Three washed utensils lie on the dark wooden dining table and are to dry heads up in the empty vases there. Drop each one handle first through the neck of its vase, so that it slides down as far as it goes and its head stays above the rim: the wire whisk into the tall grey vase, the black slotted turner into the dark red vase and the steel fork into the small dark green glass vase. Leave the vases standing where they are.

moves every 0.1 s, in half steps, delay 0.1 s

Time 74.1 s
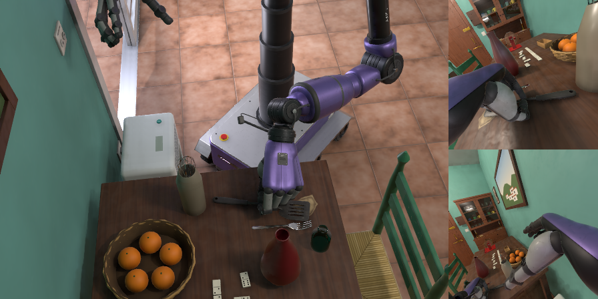C551 R418742571550551429432472432168t526481716i537682718m507683719r478684713l451681680e395802734 L507860474474595480488517598000t526433694i532406697m511421610r483426598l461427589e623815594

L506464504498502496500
L504440496495504492500
L503428490493508487500e482488444
L502422478490514481500e488482425
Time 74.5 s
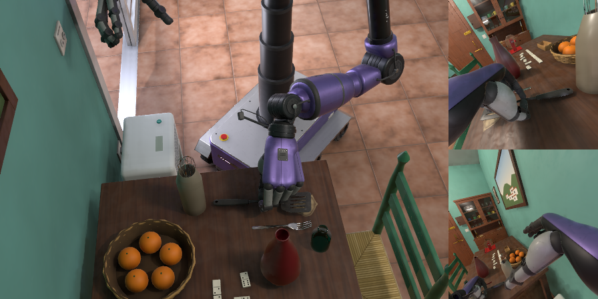C551 R418742571550551429432472432168t526481716i537682718m507683719r478684713l451681680e395802734 L508854473477595479490520598000t527433695i532406697m511421609r483425598l461427589e623815593

L503420466486518475500e491476413
L505422460486520475500
L503420460484520475500
L505420462484520475500
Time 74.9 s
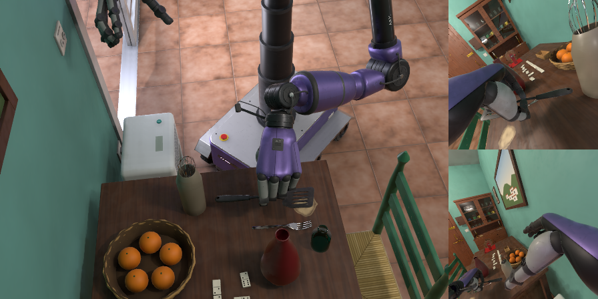C551 R418742571550550429432472432168t526482716i537682718m507683719r478684713l451681680e395802734 L509837467490595470506530595000t527433695i532406697m511421609r483425598l461427589e625811579

L505422464484520475500e501462418
L507422462484520477500t507479491
L507422462484522477500
L507424464484522477500
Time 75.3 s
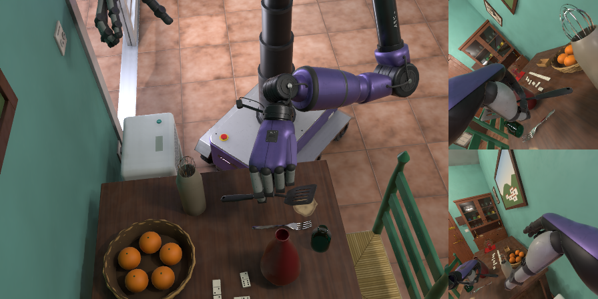C551 R418742571550550429432472432168t526482716i537682718m507683719r478684713l451681680e395802734 L511820457504591459527539588000t528433695i532406697m511421609r483425598l461427589e628803564

L507424464484520477500
L507424464484520479500e506452432
L507424464484520479500e509448435
L509426465484520479500
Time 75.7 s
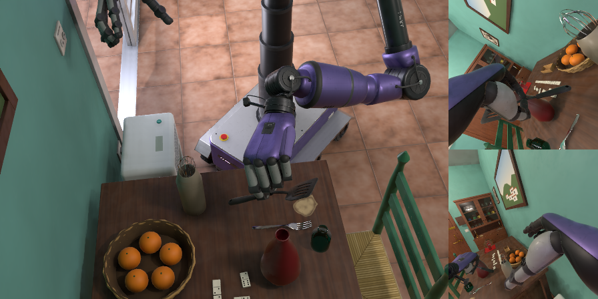C551 R418742571550550429432472432168t526481716i537682718m507683719r478684713l451681680e395802734 L512804448515583446548542577000t528433695i532406698m511421609r483425598l461427589e632793550

L509426465486520479500
L509426465484520479500
L509424463484522479500
L511426465484522477500
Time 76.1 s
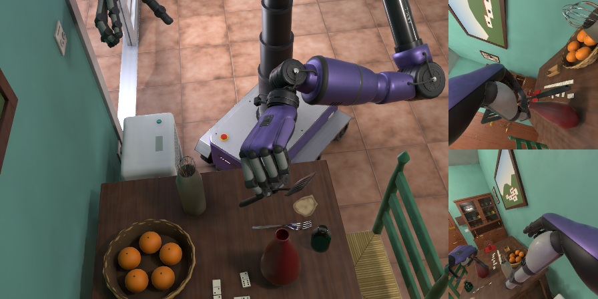C551 R418742571550551429432472432168t526481716i537682718m507683719r478684713l451681680e395802734 L514787439521572434566540564000t529433695i532406698m511421609r483425598l461427589e637781539

L511426465484520479500e518438453
L511426465484520479500
L511426463484522479500
L511426463484522479500
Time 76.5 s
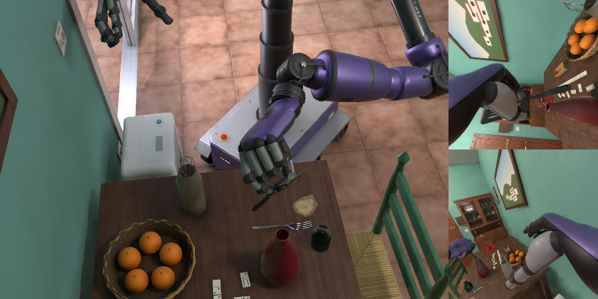C551 R418742571550550429432472432168t526481716i537682718m507683719r478684713l451681680e395802734 L516771430523558422582532548000t529433695i532406698m511421609r483425598l461427589e644767529

L513428463484522479500
L513432465484522481500
L513440465486520481500
L513464467487518483500
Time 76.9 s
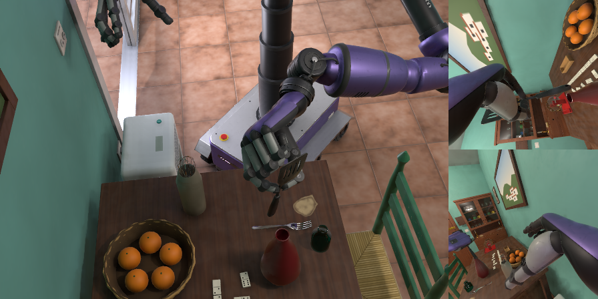C551 R418742571550550429432472432168t526482716i537682718m507683719r478684713l451681680e395802734 L518755421521543412593520531000t529433695i532406698m511421609r483425598l461427589e652752523

L513488469489516487500
L510506475491514491500
L510510481493510493500
L507508493
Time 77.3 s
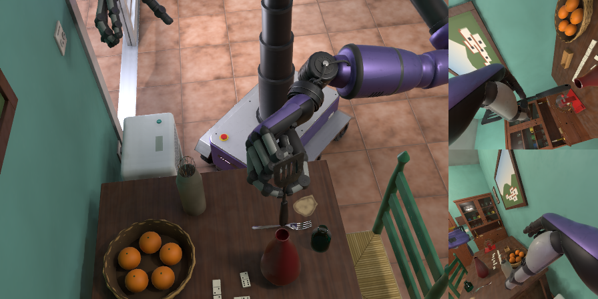C551 R418742571550550429432472432168t526482716i537682718m507683719r478684713l451681680e395802734 L519750414516533407598509520000t529433695i532406698m511421609r483425598l461427589e658743522

hold
hold
hold
L504498502500500500500
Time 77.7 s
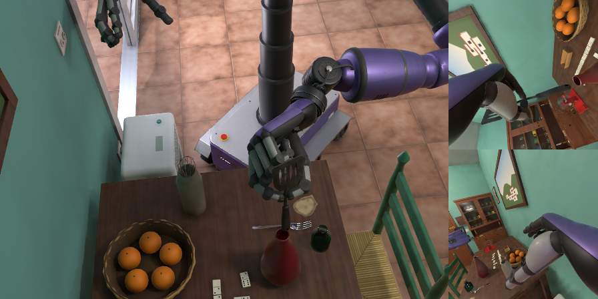C551 R418742571550551429432472432168t526481716i537682718m507683719r478684713l451681680e395802734 L520751412514531406598508518000t529433695i532406698m511421609r483425598l461427589e659742523

hold
L502504502500500502500
L500516504500500506500
L502528504499500508500
L504534502497500508500
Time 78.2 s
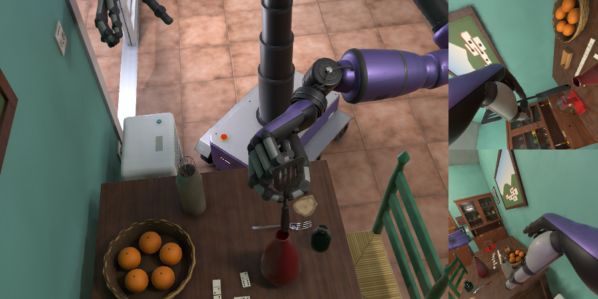C551 R418742571550551429432472432168t526481716i537682718m507683719r478684713l451681680e395802734 L519753413513532406598510517000t529433695i532406698m511421609r483425598l461427589e659743524

L506538502498500506500
L508546503500500504500
L506550502e475538506
L504554502e471540506
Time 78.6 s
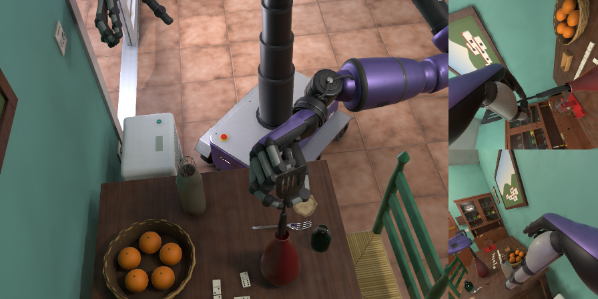C551 R418742571550551430432472432168t526481716i537682718m507683719r478684713l451681680e395802734 L520762413511532406597515517000t529433695i532406698m511421609r483425598l461427589e661749527

L504558502e469546508
L504560502e469546508
L504558502e469544508
L504556502e469544510
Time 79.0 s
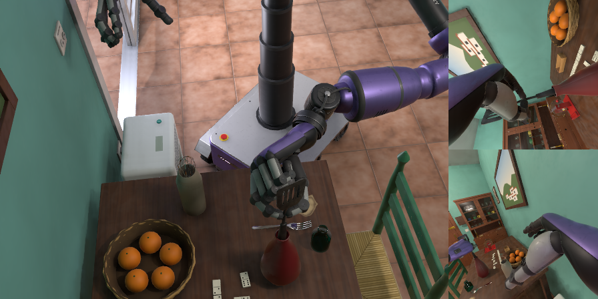C551 R418742571550551429432472432168t526481716i537682718m507683719r478684713l451681680e395802734 L520775413511532406597516517000t529433695i532406698m511421609r483425598l461427589e660755530

L504550502e469542510
L504546504e469538508
L504540502e470534504
L502536504e470530504
